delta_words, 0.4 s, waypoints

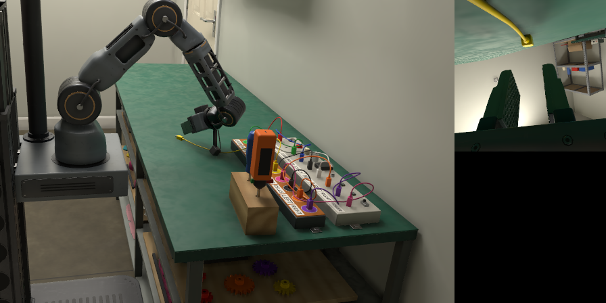R -80 521 1543, -66 50 56, -65 -1 -76, 28. Base. Camera 576, 3 36 93, 100 -8 0

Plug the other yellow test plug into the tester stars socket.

R left 22 down 32 away 18 B500500500
